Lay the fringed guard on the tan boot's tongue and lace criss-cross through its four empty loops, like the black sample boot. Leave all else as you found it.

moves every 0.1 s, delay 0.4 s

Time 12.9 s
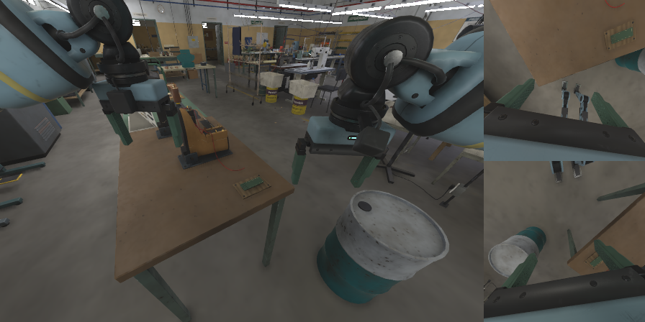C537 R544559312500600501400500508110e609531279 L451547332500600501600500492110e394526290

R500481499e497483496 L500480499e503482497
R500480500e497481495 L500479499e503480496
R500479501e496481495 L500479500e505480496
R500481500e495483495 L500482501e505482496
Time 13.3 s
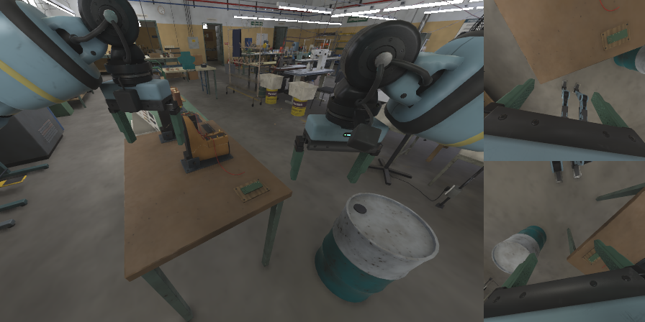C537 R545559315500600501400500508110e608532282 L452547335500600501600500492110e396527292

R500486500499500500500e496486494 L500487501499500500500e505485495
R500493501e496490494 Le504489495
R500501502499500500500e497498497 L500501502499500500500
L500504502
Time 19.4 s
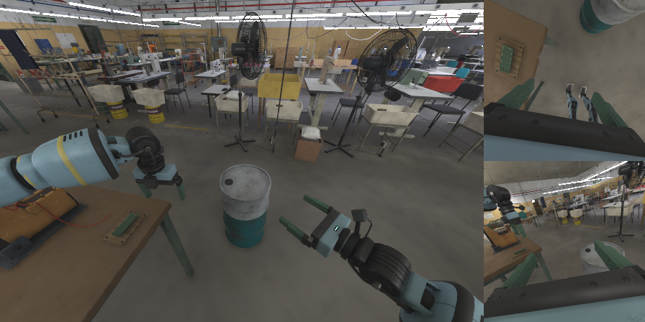C537 R539599327435509576576500565110e623606223 L437608345500600500600500492110e384551293

B500500469
B500500477
B500500486
hold
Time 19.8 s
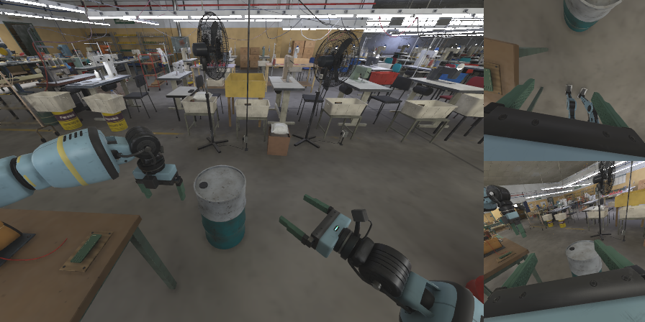C537 R539599327435509576576500565110e623606226 L437608345500600500600500492110e382551290

hold
B500500500
B501499500
B503498501
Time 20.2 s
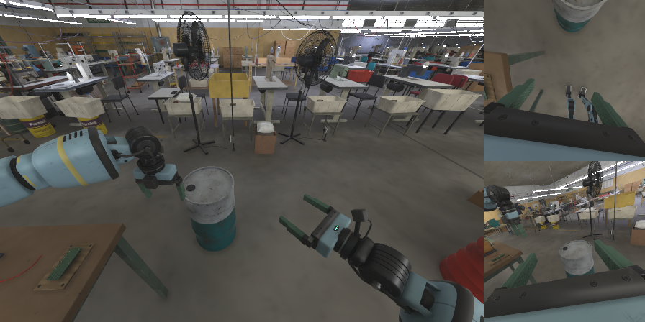C537 R539599327436509576576500565110e623606226 L437608345500600500600500492110e382551290

B505496503
B508493504
B510491506
B513489507
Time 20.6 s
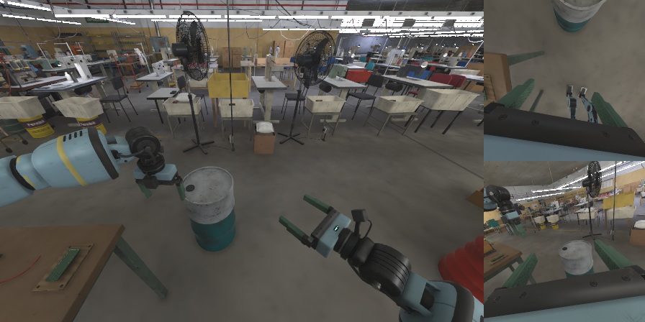C537 R539599327436509576576500565110e623607227 L437608345500600501600500492110e382551290

B515487508
B518485510
B520483512
B522481513
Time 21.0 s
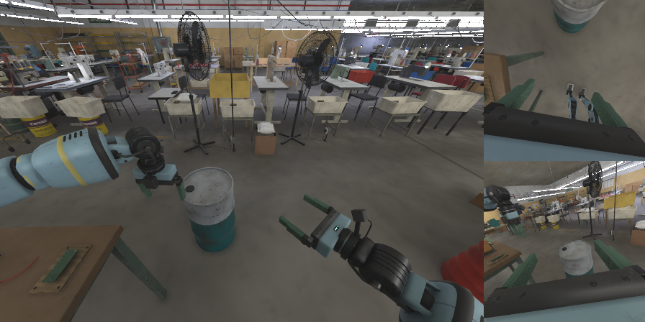C537 R539599327436509576576500565110e623607226 L437608345500600501600500492110e382551290

B524479513
B527477514
B529475516
B531474518
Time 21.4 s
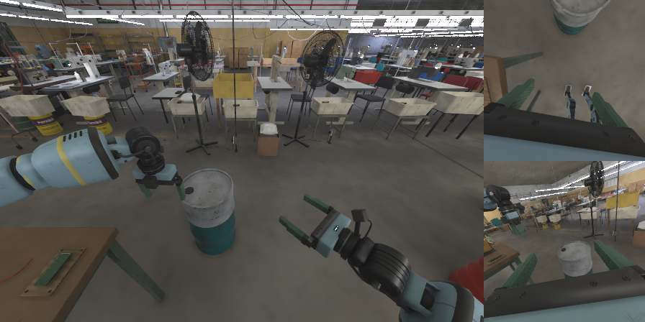C537 R539599327436509576576500565110e623607226 L437608345500600501600500492110e382551290

B533473519
B534471520
B536469520
B538468521
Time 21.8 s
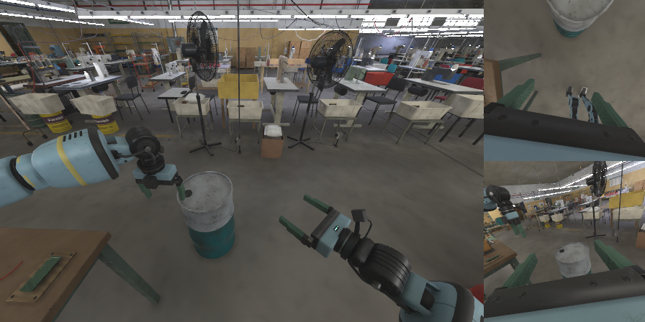C537 R539599327436509576576500565110e623607227 L437608345500600501600500492110e382551290

B540467522
B541466523
B542465524
B543464524
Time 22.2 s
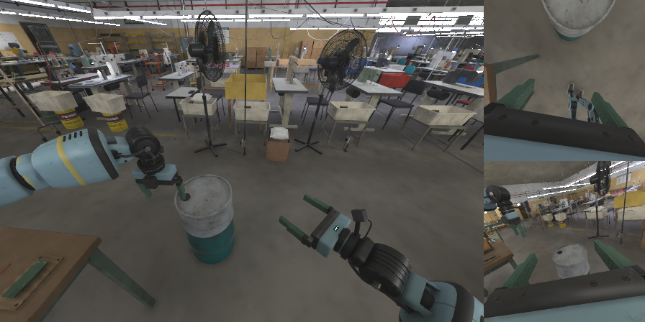C537 R539599327436509576576500565110e623607227 L437608345500600501600500492110e382551290

B544463525
B545463525
B546462526
B547461526
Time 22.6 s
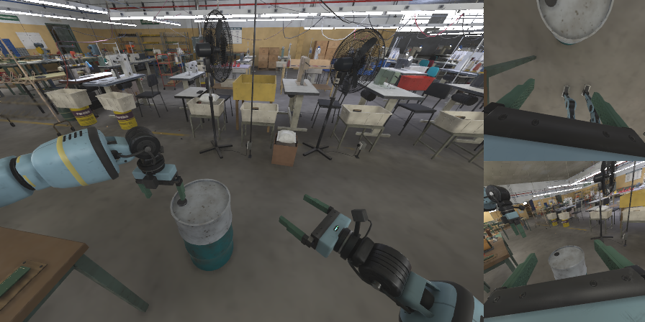C537 R539599327436509576576500565110e623607226 L437608345500600501600500492110e382551290

B547461526
B547461526
B548460527
B548460527
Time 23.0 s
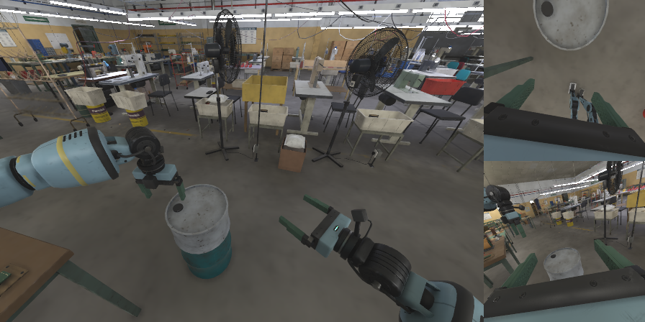C537 R539599327436509576576500565110e625607230 L437608345500600501600500492110e383551291

B548460527
B547461526
B548460527
B547461526
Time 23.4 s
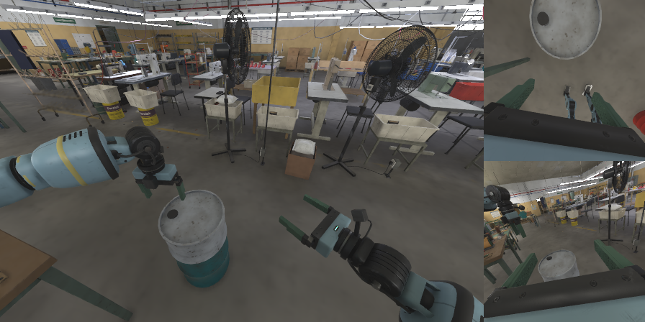C537 R539599327436509576576500565110e623607227 L437608345500600501600500492110e382551290

B547461526
B546462526
B545463525
B544463525
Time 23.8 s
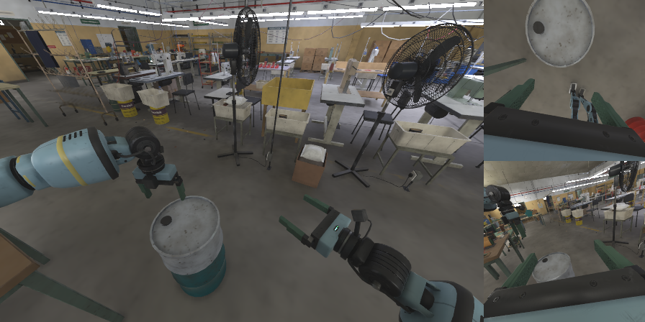C537 R539599327436509576576500565110e623607226 L437608345500600501600500492110e382551290

B543464524
B541466523
B540467522
B539468522
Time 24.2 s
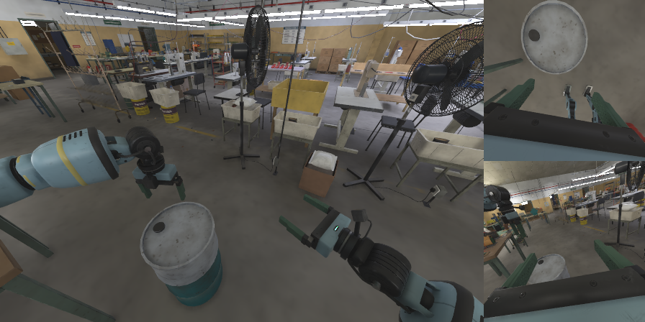C537 R539599327436509576576500565110e623607226 L437608345500600501600500492110e382551290

B537469521
B535470520
B533471519
B531473518
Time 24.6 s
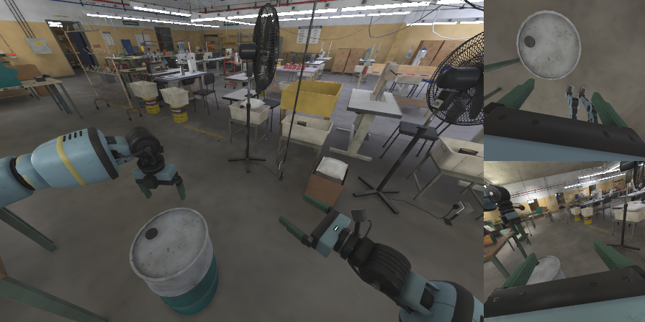C537 R539599327436509576576500565110e623607226 L437608345500600501600500492110e382551290

B530475517
B528477515
B525479514
B523480513
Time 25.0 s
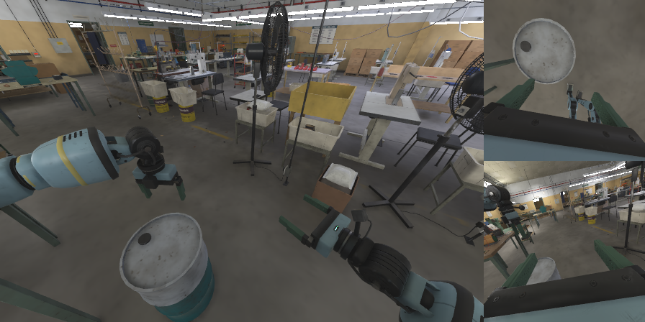C537 R539599327436509576576500565110e623607226 L437608345500600500600500492110e381551290

B521482512
B519484510
B516486509
B514489508
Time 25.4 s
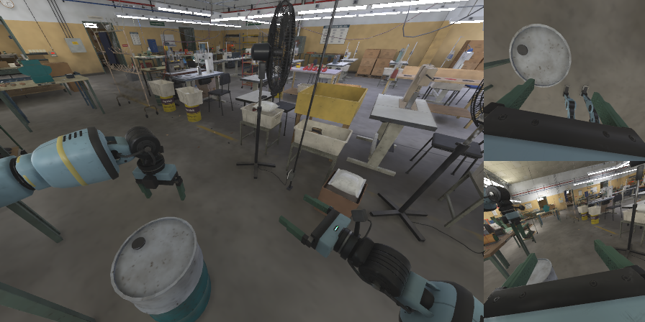C537 R539599327436509576576500565110e623606226 L437608345500600500600500492110e382551290

B511491507
B509492505
B506494503
B504497502
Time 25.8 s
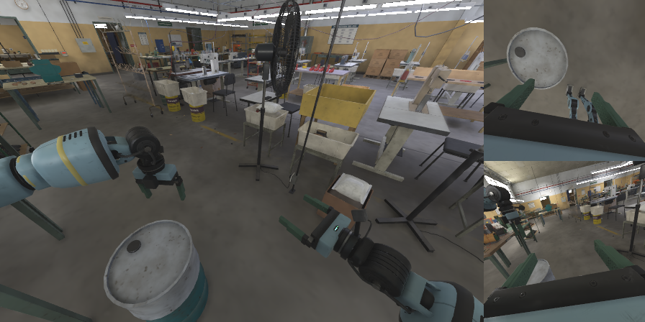C537 R539599327436509576576500565110e623606226 L437608345500600500600500492110e381551289

hold
B501499502
B502497503
B503495505
